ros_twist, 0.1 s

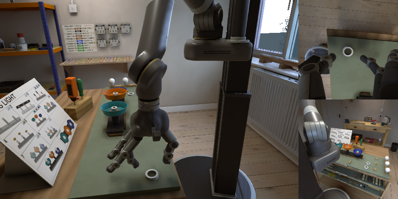R 237 596 84, 0 0 -100, 94 35 0, 74, tips 0 -50 176, 30 122 160, 0 47 178, -30 122 160. Base. Camera 123 1091 476, 21 -91 -35, -98 -21 -3

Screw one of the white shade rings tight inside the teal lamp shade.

twist: {linear: {x: -0.001, y: -0.002, z: -0.112}, angular: {x: 0.00, y: 0.00, z: 0.00}}
gripper: {position: 0.054}
thumb: {thumb_x: 0.000, thumb_y: 0.040, thumb_z: 0.000}
index: {index_x: 0.000, index_y: 0.000, index_z: 0.000}
middle: {middle_x: 0.000, middle_y: -0.043, middle_z: 0.000}
ring: {ring_x: 0.000, ring_y: 0.000, ring_z: 0.000}
cmd_vel: {linear: {x: 0.000, y: 0.000}, angular: {z: 0.00}}
